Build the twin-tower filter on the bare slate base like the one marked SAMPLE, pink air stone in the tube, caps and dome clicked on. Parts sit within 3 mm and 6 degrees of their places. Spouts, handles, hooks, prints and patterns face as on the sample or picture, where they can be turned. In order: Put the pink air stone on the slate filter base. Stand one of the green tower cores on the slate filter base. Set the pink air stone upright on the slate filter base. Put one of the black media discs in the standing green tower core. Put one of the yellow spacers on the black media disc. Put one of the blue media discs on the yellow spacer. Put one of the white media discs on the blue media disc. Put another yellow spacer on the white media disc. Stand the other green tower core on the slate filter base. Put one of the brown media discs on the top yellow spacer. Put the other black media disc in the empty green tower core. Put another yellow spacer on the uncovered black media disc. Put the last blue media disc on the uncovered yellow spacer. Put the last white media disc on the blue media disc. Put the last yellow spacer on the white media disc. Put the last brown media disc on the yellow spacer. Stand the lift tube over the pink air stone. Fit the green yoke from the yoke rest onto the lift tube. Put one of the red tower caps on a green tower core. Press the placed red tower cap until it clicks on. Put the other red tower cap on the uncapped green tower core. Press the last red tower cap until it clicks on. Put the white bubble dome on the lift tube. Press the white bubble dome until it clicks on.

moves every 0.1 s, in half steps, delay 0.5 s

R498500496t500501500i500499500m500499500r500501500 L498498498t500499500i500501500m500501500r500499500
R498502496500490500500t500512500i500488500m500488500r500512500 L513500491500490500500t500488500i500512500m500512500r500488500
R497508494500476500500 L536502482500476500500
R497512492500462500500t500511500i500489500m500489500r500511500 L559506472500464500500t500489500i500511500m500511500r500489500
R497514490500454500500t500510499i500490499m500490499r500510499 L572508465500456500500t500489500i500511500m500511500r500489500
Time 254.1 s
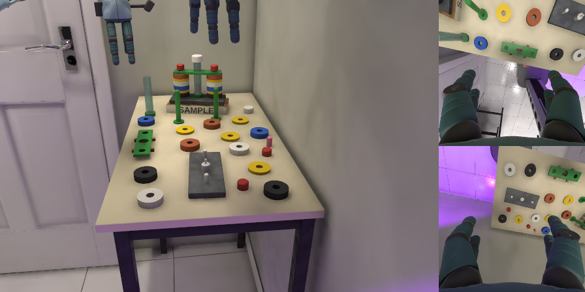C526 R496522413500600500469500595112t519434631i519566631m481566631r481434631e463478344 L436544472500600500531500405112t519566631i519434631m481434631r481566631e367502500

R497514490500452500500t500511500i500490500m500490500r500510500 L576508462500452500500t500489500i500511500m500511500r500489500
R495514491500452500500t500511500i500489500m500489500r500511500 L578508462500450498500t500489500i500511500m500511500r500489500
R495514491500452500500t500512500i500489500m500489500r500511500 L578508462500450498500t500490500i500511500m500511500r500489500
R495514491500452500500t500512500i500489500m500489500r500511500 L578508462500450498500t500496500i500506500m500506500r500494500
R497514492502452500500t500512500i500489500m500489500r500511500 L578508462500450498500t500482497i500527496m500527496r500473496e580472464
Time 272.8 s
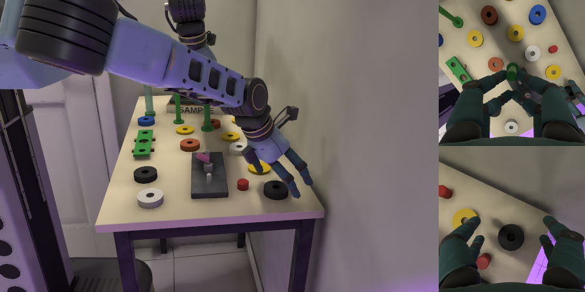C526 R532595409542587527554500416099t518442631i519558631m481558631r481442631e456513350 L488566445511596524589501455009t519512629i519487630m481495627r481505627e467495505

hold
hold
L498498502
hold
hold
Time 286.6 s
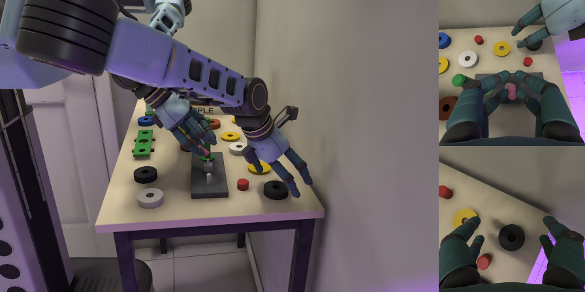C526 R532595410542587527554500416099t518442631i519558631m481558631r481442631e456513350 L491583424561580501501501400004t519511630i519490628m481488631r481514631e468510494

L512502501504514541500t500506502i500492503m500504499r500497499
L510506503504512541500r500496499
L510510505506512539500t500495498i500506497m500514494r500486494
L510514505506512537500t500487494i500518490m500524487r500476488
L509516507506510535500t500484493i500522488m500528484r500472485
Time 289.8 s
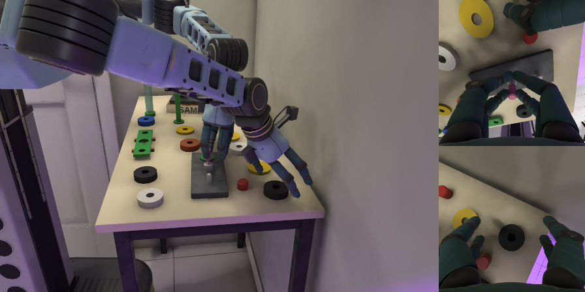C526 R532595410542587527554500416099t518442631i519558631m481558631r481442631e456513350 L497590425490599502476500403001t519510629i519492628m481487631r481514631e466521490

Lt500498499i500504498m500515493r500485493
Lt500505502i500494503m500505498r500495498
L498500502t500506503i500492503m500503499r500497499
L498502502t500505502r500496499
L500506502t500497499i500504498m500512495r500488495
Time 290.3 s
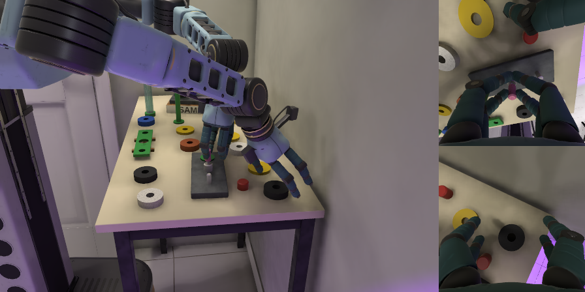C526 R532595410542587527554500416099t518442631i519558631m481558631r481442631e456513350 L497590425490599502476500403000t519506627i519496626m481488631r481513630e466521490

L500508502t500488495i500516492m500522489r500478490
Lt500484492i500523487m500528484r500472485
L498504502t500488494i500518490m500527485
Lt500494497i500510495m500521490r500479490
Lt500501500i500500501m500511496r500489496
Lt500506502i500492503m500503499r500497499
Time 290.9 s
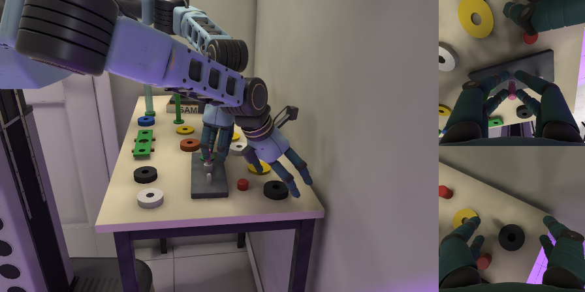C526 R532595410542587527554500416099t518442631i519558631m481558631r481442631e456513350 L497591425490599502476500403002t519510629i519491628m481488631r481514630e466522490

Lt500506502m500504499
Lt500502501i500497501m500508498r500493498
Lt500492497i500511495m500518492r500482492
L498502504t500484493i500522488m500527485r500473486
Lt500486493m500527485
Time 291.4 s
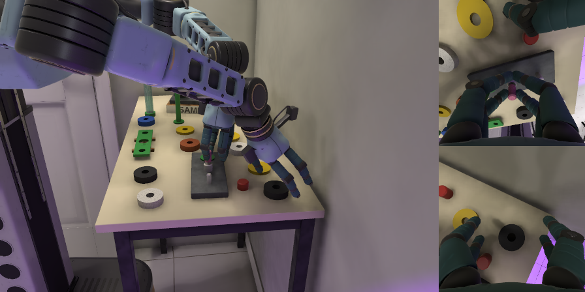C526 R532595410542587527554500416099t518442631i519558631m481558631r481442631e456513350 L497591425489599502476500403000t519508628i519495627m481488630r481513630e466522490

Lt500494497i500510495m500521490r500479490
Lt500501500i500500499m500511496r500489496
L498504502t500506502i500492503m500503499r500497499
L498510502
L498516502r500496499
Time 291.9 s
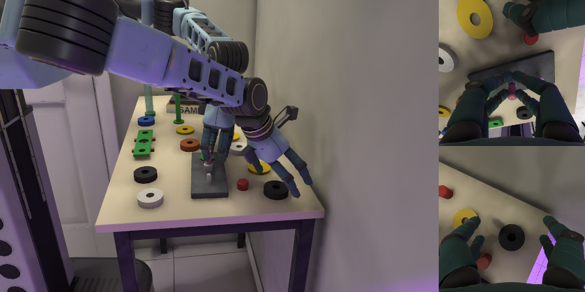C526 R532595410542587527554500416099t518442631i519558631m481558631r481442631e456513350 L497592425489599502476500403000t519507628i519496626m481488630r481513630e466522490

L498518502t500494498i500508497m500515494r500485494
L498514502t500486494i500520490m500525487r500475488
Lt500485493i500522488m500527485r500473486
Li500516490r500474486
L498504502t500496498i500507496m500518492r500483492
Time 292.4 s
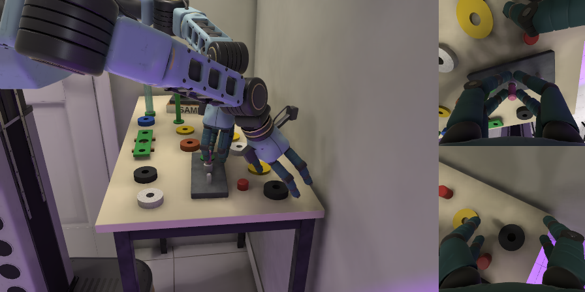C526 R532595410542587527554500416099t518442631i519558631m481558631r481442631e456513350 L497592425489599502476500403005t519512629i519490629m481487631r481514631e466523489

Lt500503501i500497501m500508497r500492497
Lt500506502i500492503m500503499r500497499
Lt500506502
Lt500499499i500501499m500510496r500490496
Lt500490495i500515492m500521490r500479490
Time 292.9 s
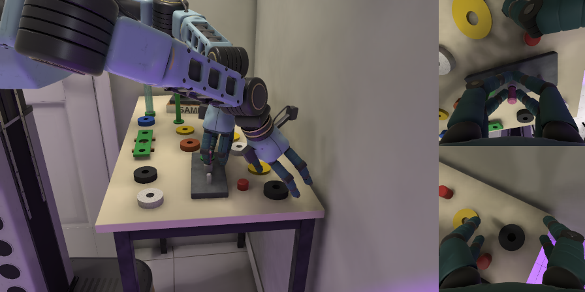C526 R532595410542587527554500416099t518442631i519558631m481558631r481442631e456513350 L497594425489599503476500403000t519506628i519496626m481489630r481513630e465523489

Lt500484492i500522487m500527485r500473485
Lt500488494i500518490r500474486
Lt500493497i500510495m500521489r500479490
Lt500500501i500501500m500512495r500488496
Lt500506503i500492503m500503499r500497499
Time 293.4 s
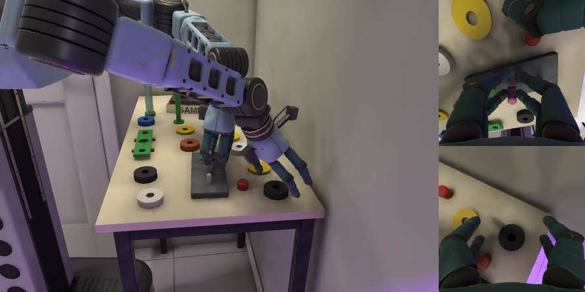C526 R532595410542587527554500416099t518442631i519558631m481558631r481442631e456513350 L497594425489599503476500403003t519511629i519491628m481488630r481513630e465523489

Li500492503
L498498502t500507502i500491503m500501500r500499500
Lt500508501i500490502m500497500r500503500
L498496502t500509501i500490502m500493500r500505500
L498496502t500506501m500493501r500505501
L498488502i500496501
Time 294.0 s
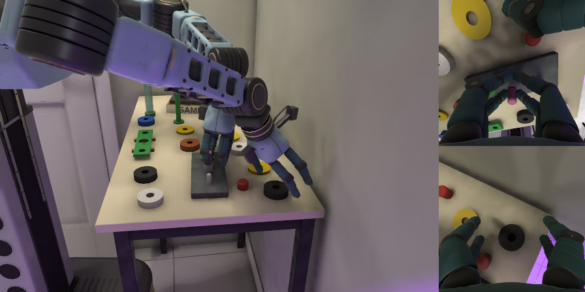C526 R532595410542587527554500416099t518442631i519558631m481558631r481442631e456513350 L497594425490599503476500403001t519510629i519493627m481488630r481514630e465524489

L496478502
L496468502m500499500r500501500
L496464502t500499500
L496466504i500501501
L496474504i500501500
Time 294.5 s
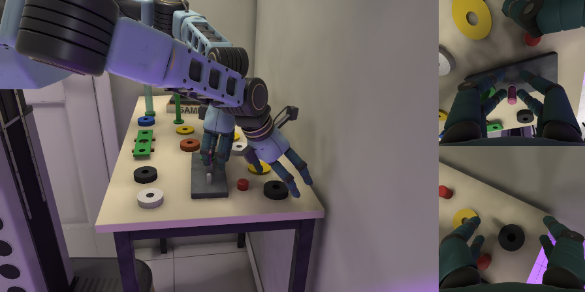C526 R532595410542587527554500416099t518442631i519558631m481558631r481442631e456513350 L497594425490599503476500403024t519520631i519480630m481482631r481518631e466523489

Li500501500
L498492502
hold
hold
hold
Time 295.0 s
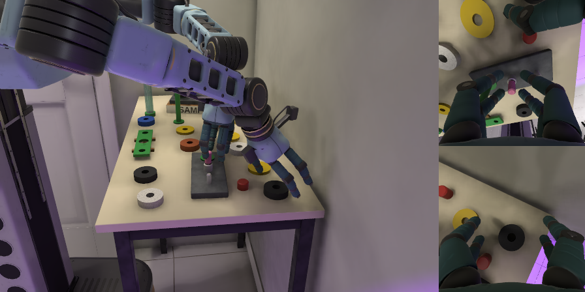C526 R532595410542587527554500416099t518442631i519558631m481558631r481442631e456513350 L497588425490599502476500403024t519520631i519480631m481480631r481519631e466520491

Lt500495500i500505500m500505500r500495500
L498500502
Lt500495500i500505500m500505500r500495500
Lt500495500i500505500m500505500r500495500
Lt500495500i500505500m500505500r500495500
Lt500495500i500505500m500505500r500495500
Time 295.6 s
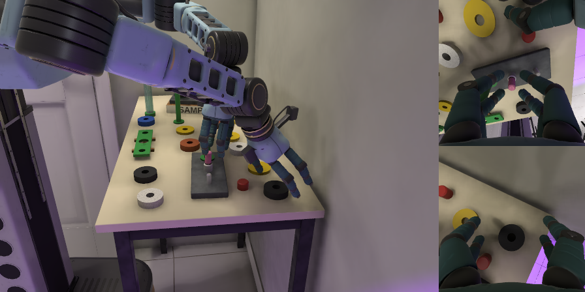C526 R532595410542587527554500416099t518442631i519558631m481558631r481442631e456513350 L497587425490599502476500403023t519520631i519480631m481480631r481519631e466520491

Lt500495500i500505500m500505500r500495500
Lt500495500i500505500m500505500r500495500
Lt500495500i500505500m500505500r500495500
Lt500498500i500503500m500503500r500497500
Lt500496498i500506497m500506497r500494497
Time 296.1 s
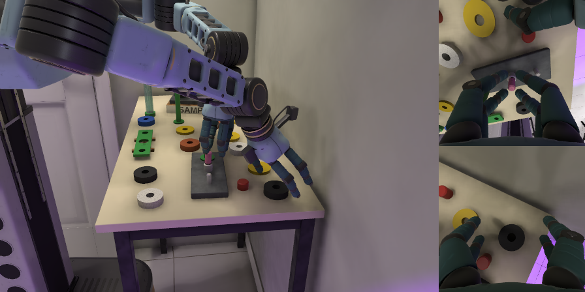C526 R532595410542587527554500416099t518442631i519558631m481558631r481442631e456513350 L497587425490599502476500403006t519511631i519489631m481488631r481511631e466520491

L498500502t500495498i500507497m500507497r500493497
Lm500506497r500494497
Li500505498m500505498r500495498
L496502502
L496504504
L498508504t500497498
L498510502
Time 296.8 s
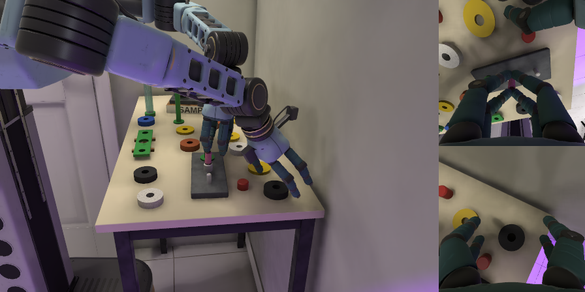C526 R532595410542587527554500416099t518442631i519558631m481558631r481442631e456513350 L497587425490599502476500403000t519505631i519493631m481494631r481506631e466520491

L500516502i500505498
L500520502t500497499r500495498
L500518502m500505498
L500518502m500505498
Li500504498
hold
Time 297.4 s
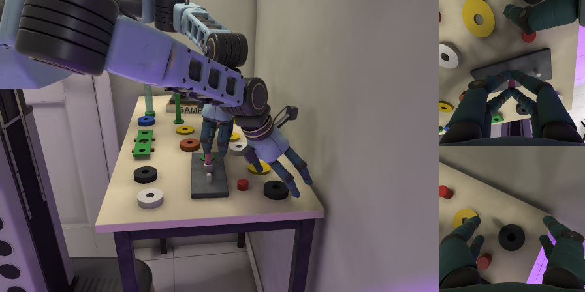C526 R532595410542587527554500416099t518442631i519558631m481558631r481442631e456513350 L496588425490599502476500403000t519506631i519493631m481493631r481506631e466520490

Lt500497499
hold
L500514502t500498499
L500500502
L500488504
